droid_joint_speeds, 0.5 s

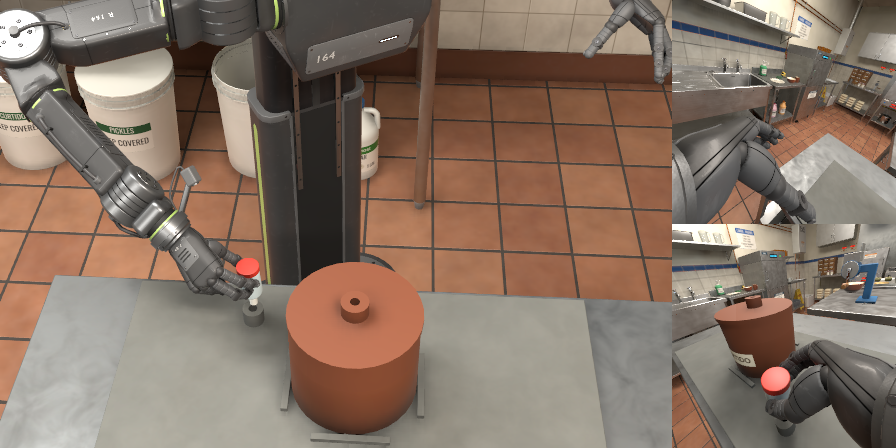R joints 92 105 -117 123 117 -16 13, 400 -327 110, 13 72 -68, 98 -18 0, 26, tips 13 18 105, 20 56 106, 5 56 105, -8 34 49, -18 34 45. L joints 93 80 -67 134 67 -66 115, 485 228 366, 45 -65 -61, -81 -59 3, 81, tips 13 10 103, 18 -89 104, 3 -89 105, -11 -90 102, -24 -88 86. Torso joints 770. Base. Camera 1298 -609 1140, -64 31 -70, 44 90 -1

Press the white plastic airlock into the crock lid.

[-0.07, 0.06, 0.27, 0.08, -0.17, -0.14, 0.29, 0.86, 0.000, 0.000, 0.000, 0.000, 0.000, 0.000, 0.000, 0.000, 0.000, -0.002, 0.002, -0.003, -0.001, 0.002, -0.003, 0.00, 0.00, 0.00, 0.00, 0.00, 0.00, 0.00, 0.00, 0.000, 0.000, 0.000, 0.000, 0.000, 0.000, 0.000, 0.000, 0.000, 0.000, 0.000, 0.000, 0.000, 0.000, 0.000, 0.000, 0.000, 0.000, 0.000]
